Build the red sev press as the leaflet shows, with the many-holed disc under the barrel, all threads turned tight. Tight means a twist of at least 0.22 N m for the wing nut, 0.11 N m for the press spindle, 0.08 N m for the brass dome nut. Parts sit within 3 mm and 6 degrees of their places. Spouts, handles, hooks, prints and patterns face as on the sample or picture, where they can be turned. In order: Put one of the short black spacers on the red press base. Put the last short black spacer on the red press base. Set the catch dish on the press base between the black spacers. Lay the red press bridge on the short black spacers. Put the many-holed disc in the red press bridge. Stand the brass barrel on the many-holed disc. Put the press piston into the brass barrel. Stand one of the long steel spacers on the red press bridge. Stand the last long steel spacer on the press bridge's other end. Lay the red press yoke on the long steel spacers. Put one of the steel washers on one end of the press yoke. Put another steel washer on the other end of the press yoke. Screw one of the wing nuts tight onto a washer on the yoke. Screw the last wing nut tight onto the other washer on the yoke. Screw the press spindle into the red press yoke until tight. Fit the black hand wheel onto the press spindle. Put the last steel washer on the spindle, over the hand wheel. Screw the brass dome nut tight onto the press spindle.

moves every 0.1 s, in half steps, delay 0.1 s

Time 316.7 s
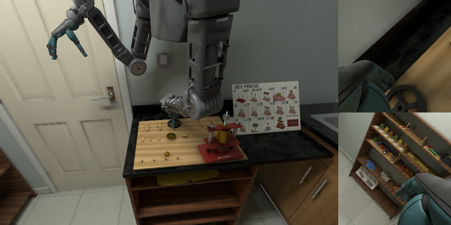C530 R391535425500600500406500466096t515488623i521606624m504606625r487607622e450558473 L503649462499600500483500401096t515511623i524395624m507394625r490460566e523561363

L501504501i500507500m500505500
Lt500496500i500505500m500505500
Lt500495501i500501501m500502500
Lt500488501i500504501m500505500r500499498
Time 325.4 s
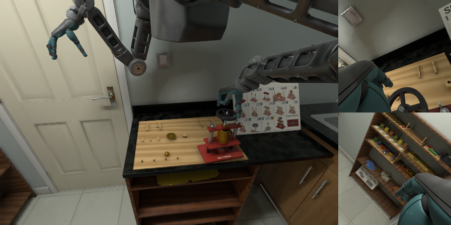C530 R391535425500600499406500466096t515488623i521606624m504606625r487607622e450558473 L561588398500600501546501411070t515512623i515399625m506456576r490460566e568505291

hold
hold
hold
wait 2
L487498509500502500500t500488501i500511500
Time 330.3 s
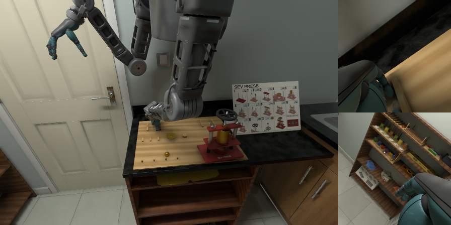C530 R391535425500600499406500466096t515488623i521606624m504606625r487607622e450558473 L476655454500600500510500400012t518472607i517434608m506457574r490460567e507561359

Lt500497500i501505500
Li501505500
Lt500498500i500505500
Lt500498500i500505500
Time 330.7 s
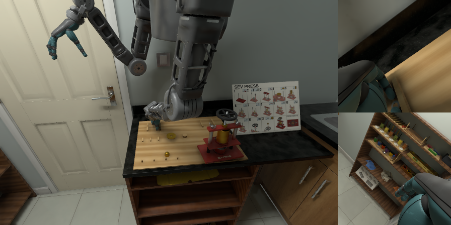C530 R391535425500600500406500466096t515488623i521606624m504606625r487607622e450558473 L476655454500600500510500400005t518468607i518439608m506457574r490460567e507561359

Lt500497500i500505500
Li500503500
Lt500499498i500502498m500500499r500500499
Lt500497497i501504497m500500497r500500497
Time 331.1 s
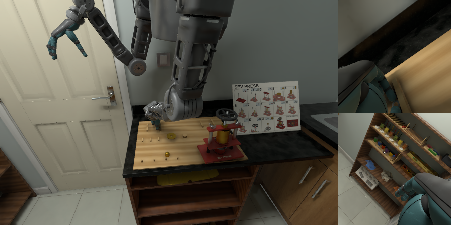C530 R391535425500600499406500466096t515488623i521606624m504606625r487607622e450558473 L476655454500600500510500400003t518467607i518442609m506457574r490460566e507561359

hold
Lt500496498i501505498m500500497r500500497
Lm500500497r500500497
Lm500500497r500500497
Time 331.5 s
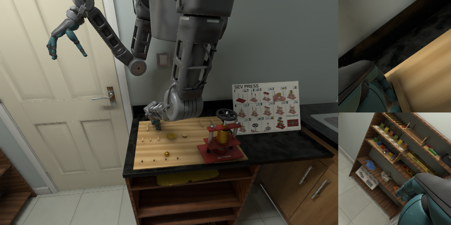C530 R391535425500600499406500466096t515488623i521606624m504606625r487607622e450558473 L476655454500600500510500400003t518467607i518442608m506457571r490460563e507561359

Lm500500497r500500497
L500500500
L500496500m500500497r500499498
L500490500
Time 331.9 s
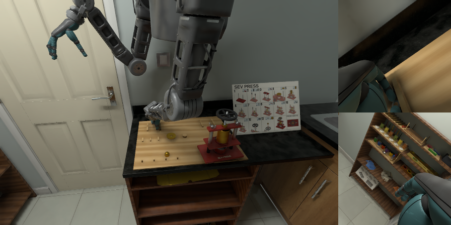C530 R391535425500600499406500466096t515488623i521606624m504606625r487607622e450558473 L476655454500600500510500400003t518467607i518442608m506457567r490460559e507561359

L500484500t500497498m500499498r500499499
L501474499t500498499i501504499m500499500
L506462497m500500502r500500501
L521446487
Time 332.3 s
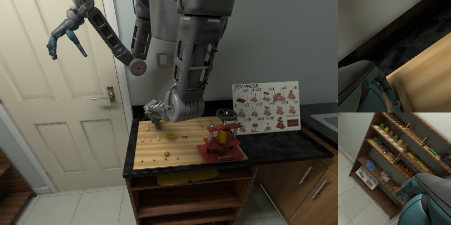C530 R391535425500600499406500466096t515488623i521606624m504606625r487607622e450558473 L476651454500600500510500400003t518467607i519442609m506456565r490458558e509561356

L537434475500498500500i500503498m500500502
L557434459499494499500
L570438453499492499500
L578440449500492500500t500497499i501504498r500500501
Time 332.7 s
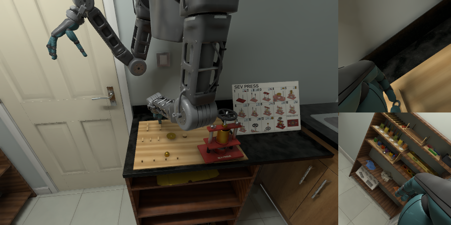C530 R391535425500600499406500466096t515488623i521606624m504606625r487607622e450558473 L485638448501600500512500401003t518467607i518442609m506456567r490459559e521562344

L578440449499494501500t500496498i501505497
L578442449500494500500m500500499r500500499
L578442449500494500500i501505497m500500498r500499498
L578442446500494500500
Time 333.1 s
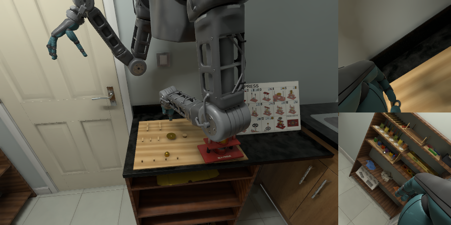C530 R391535425500600499406500466096t515488623i521606624m504606625r487607622e450558473 L501625438500600500517500401003t518467607i518442608m506456567r490459559e537557331

L578440449500494500500
L578440449499492499500m500499499r500500499
L578442449499492499500
L578442449500494500500
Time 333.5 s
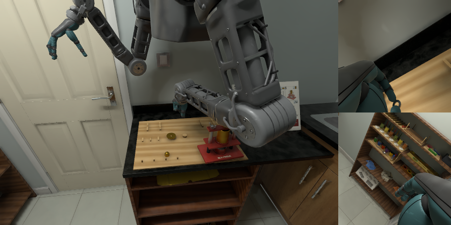C530 R391535425500600499406500466096t515488623i521606624m504606625r487607622e450558473 L517613427501600500522500402003t518467607i519442608m506455565r490458558e552547318

L578442449499494501500
L578440449499494501500
L578442449500492500500
L576444447500492500500
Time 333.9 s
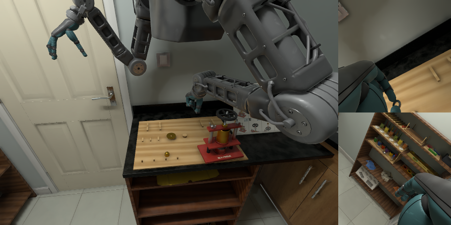C530 R391535425500600499406500466096t515488623i521606624m504606625r487607622e450558473 L533601417501600501526500403003t518467607i519442608m506455565r490458557e563532307

L584450444500492500500
L604464430499490501500
L620478419499490501500
L591490440500494500500
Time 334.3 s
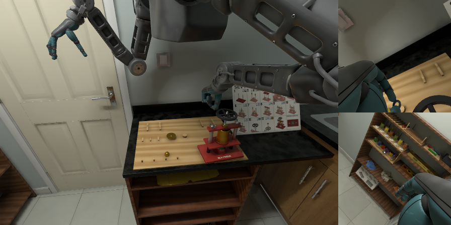C530 R391535425500600499406500466096t515488623i521606624m504606625r487607622e450558473 L552591404501600501533500405003t518467607i519442608m506455565r490458557e568510294

L538496474
hold
hold
hold
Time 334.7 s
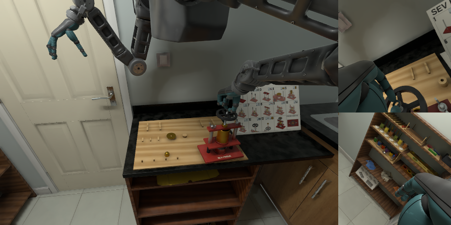C530 R391535425500600499406500466096t515488623i521606624m504606625r487607622e450558473 L560590398501600501534501406003t518467607i519443608m506455565r490458557e568506291

hold
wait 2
L499502501
hold
L497504500
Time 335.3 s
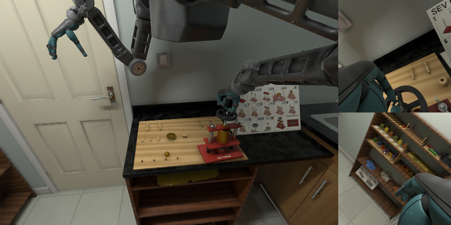C530 R391535425500600499406500466096t515488623i521606624m504606625r487607622e450558473 L560591398501600501534501406003t518467607i519443608m506455565r490458557e568506291

L497506500
L499508499
L500512500
L500516500
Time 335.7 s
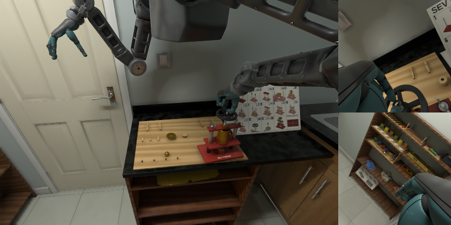C530 R391535425500600499406500466096t515488623i521606624m504606625r487607622e450558473 L560592398501600501534500406003t518467607i519443608m506455565r490458557e568507292

L499516501
L500512500t500497498i501504498
Lt500499499i500501499
L500502500t500501500i500499500
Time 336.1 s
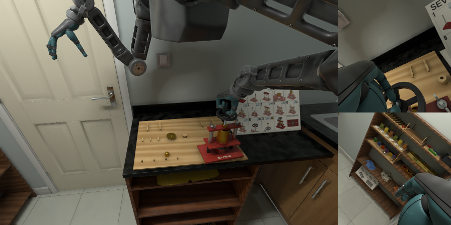C530 R391535425500600499406500466096t515488623i521606624m504606625r487607622e450558473 L560595398501600501534500406003t518467607i519442608m506455565r490458557e568508292

Lt500504500i500497500
Lt500506500i500495500
Lt500505501i499492500m500501504r500501504
Lt500502500m500501507r500501505
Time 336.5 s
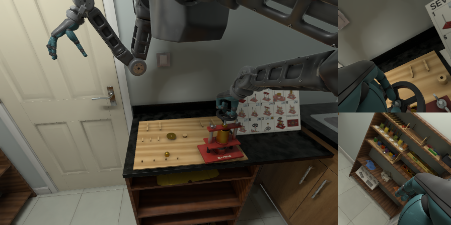C530 R391535425500600499406500466096t515488623i521606624m504606625r487607622e450558473 L560595398501600501534500406010t518472607i519438608m506455565r490458557e568508292

Lt499500500m500501507r500501506
Lt499500499m500500505r500501505
hold
hold
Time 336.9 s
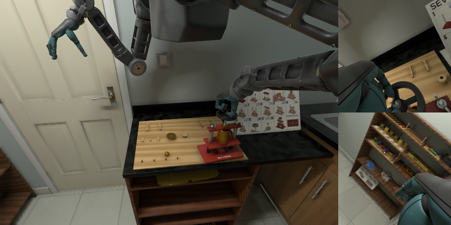C530 R391535425500600499406500466096t515488623i521606624m504606625r487607622e450558473 L560595398501600501534501406013t517473607i518433608m506456573r490460565e568508292

L500486500m500500501
L500472500
L500464500
L500466500
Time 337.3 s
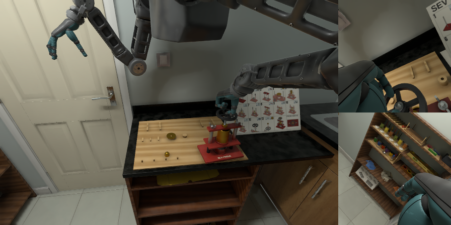C530 R391535425500600499406500466096t515488623i521606624m504606625r487607622e450558473 L560591398501600501534500406013t517473606i518433608m506456574r490460566e568506291

L500476500
hold
hold
hold
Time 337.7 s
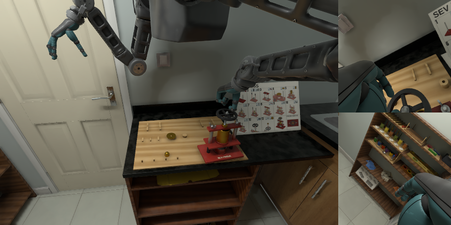C530 R391535425500600499406500466096t515488623i521606624m504606625r487607622e450558473 L560587398501600501534500406013t517473606i518433608m506456574r490460566e567505291

Lt500500502i499499502m500500501
Lt501506509i499491510m499499511
Lt500519517i501477517m498486535
Lt500531515i505468513m499463546
Lt500530507i505475505m501443536
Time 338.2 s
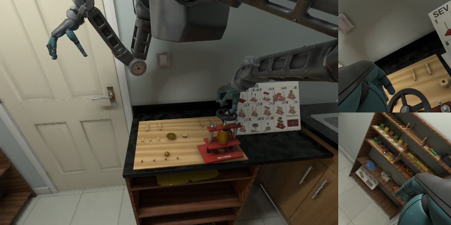C530 R391535425500600499406500466096t515488623i521606624m504606625r487607622e450558473 L560587398501600501534501406052t517492623i518408626m505443611r490460566e567505291

Lt498520500i505489500m502453515
Li503495498m501473501
Li502497499
hold
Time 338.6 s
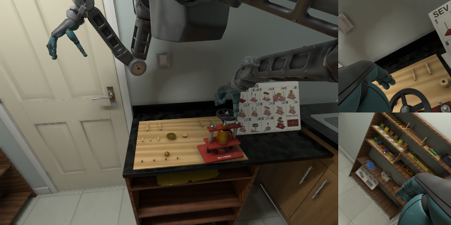C530 R391535425500600499406500466096t515488623i521606624m504606625r487607622e450558473 L560587398501600501534501406096t516512623i524395624m506395625r490460566e567505291

Lm500499500
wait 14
L486500499500498500500t499496501i500503501m500503500
L466500498500494500500t499484501i500515501m500512500
L435508497500490500500m500512500
